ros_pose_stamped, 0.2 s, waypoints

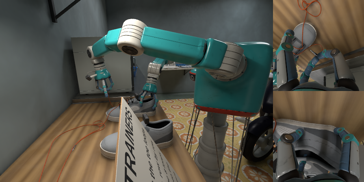R 370 172 54, 9 39 -92, -99 16 -3, 92, tips 0 -57 123, 59 0 123, 0 48 123, -54 0 123. L 573 259 142, -12 -11 -99, 77 61 -16, 0, tips 0 6 113, 81 0 119, 0 -7 113, -82 0 118. Base. Camera 100 817 364, 43 -85 -30, -89 -45 -3
right_pose: {position: {x: 0.3697, y: 0.1722, z: 0.0535}, orientation: {x: -0.636, y: 0.743, z: 0.122, w: 0.165}}
right_gripper: {position: 0.0915}
right_thumb: {thumb_x: 0.0000, thumb_y: -0.0570, thumb_z: 0.1230}
right_index: {index_x: 0.0586, index_y: 0.0000, index_z: 0.1232}
right_middle: {middle_x: 0.0000, middle_y: 0.0479, middle_z: 0.1231}
right_ring: {ring_x: -0.0537, ring_y: 0.0000, ring_z: 0.1232}
left_pose: {position: {x: 0.5728, y: 0.2593, z: 0.1416}, orientation: {x: -0.433, y: -0.898, z: 0.076, w: 0.028}}
left_gripper: {position: 0.0000}
left_thumb: {thumb_x: 0.0000, thumb_y: 0.0057, thumb_z: 0.1126}
left_index: {index_x: 0.0806, index_y: 0.0000, index_z: 0.1191}
left_middle: {middle_x: 0.0000, middle_y: -0.0073, middle_z: 0.1130}
left_ring: {ring_x: -0.0822, ring_y: 0.0000, ring_z: 0.1184}
base: {forward: 0.0000, left: 0.0000, turn_left: 0.000}

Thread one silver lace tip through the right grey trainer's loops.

right_pose: {position: {x: 0.3703, y: 0.1731, z: 0.0529}, orientation: {x: -0.633, y: 0.746, z: 0.124, w: 0.164}}
right_gripper: {position: 0.0773}
right_thumb: {thumb_x: 0.0000, thumb_y: -0.0200, thumb_z: 0.1170}
right_index: {index_x: 0.0126, index_y: -0.0120, index_z: 0.1142}
right_middle: {middle_x: -0.0020, middle_y: 0.0129, middle_z: 0.1132}
right_ring: {ring_x: -0.0057, ring_y: -0.0110, ring_z: 0.1092}
left_pose: {position: {x: 0.4967, y: 0.2102, z: 0.1316}, orientation: {x: -0.408, y: -0.874, z: 0.258, w: 0.059}}
left_thumb: {thumb_x: 0.0000, thumb_y: -0.0123, thumb_z: 0.0945}
left_index: {index_x: 0.0787, index_y: 0.0000, index_z: 0.1210}
left_middle: {middle_x: 0.0000, middle_y: 0.0197, middle_z: 0.0825}
left_ring: {ring_x: -0.0771, ring_y: 0.0000, ring_z: 0.1215}
base: {forward: 0.0000, left: 0.0001, turn_left: -0.001}
